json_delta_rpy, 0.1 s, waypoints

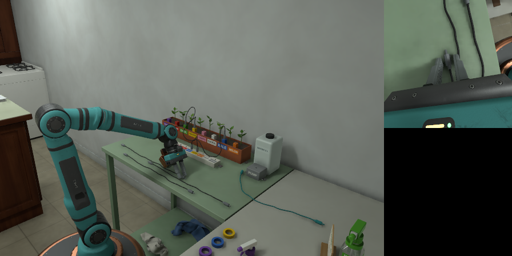R 493 -142 18, 6 -50 -87, -99 -12 0, 24. Base. Camera -296 -1232 816, 57 73 -37, 79 -61 1

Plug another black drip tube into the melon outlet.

{"arm": {"position": {"x": 0.0, "y": -0.1, "z": -1.3}, "rotation": {"roll": 0.1, "pitch": 0.0, "yaw": 0.0}}, "base": {"forward": 0.6, "left": -0.3, "turn_left": 0.0}}
